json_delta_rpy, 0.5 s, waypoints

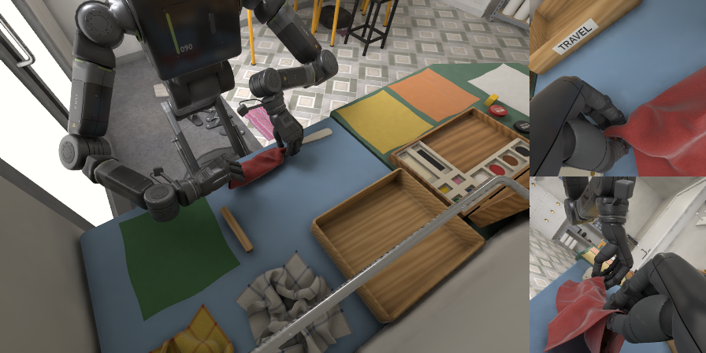R 404 -77 68, -8 66 -74, -9 74 67, 0, tips 15 39 125, 22 52 126, 4 49 126, -13 47 122, -28 49 109. L 390 105 32, 0 0 -100, -98 -19 0, 1, tips 16 -41 123, 21 -57 125, 4 -57 125, -13 -54 122, -28 -56 109. Base. Camera 824 -219 663, -50 28 -82, 52 85 -2

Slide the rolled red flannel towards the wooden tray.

{"right": {"position": {"x": 12.7, "y": 1.6, "z": 22.0}, "rotation": {"roll": -3.2, "pitch": -0.3, "yaw": -0.7}, "thumb": {"thumb_x": 1.0, "thumb_y": 13.0, "thumb_z": -4.0}, "index": {"index_x": -1.1, "index_y": -7.4, "index_z": -2.2}, "middle": {"middle_x": 0.5, "middle_y": -3.4, "middle_z": -1.7}, "ring": {"ring_x": 0.0, "ring_y": -0.1, "ring_z": 0.0}, "little": {"little_x": 0.0, "little_y": 0.5, "little_z": 0.0}}, "left": {"position": {"x": 14.4, "y": 0.6, "z": 14.0}, "rotation": {"roll": 0.0, "pitch": -0.4, "yaw": -1.0}, "grip": 0.00, "thumb": {"thumb_x": 0.7, "thumb_y": -6.5, "thumb_z": -2.2}, "index": {"index_x": -0.7, "index_y": 5.0, "index_z": -1.9}, "middle": {"middle_x": 0.0, "middle_y": 3.0, "middle_z": -1.0}, "ring": {"ring_x": 0.0, "ring_y": 1.8, "ring_z": 0.0}, "little": {"little_x": 0.8, "little_y": 1.7, "little_z": 0.0}}, "base": {"forward": 0.4, "left": -0.4, "turn_left": 0.0}}
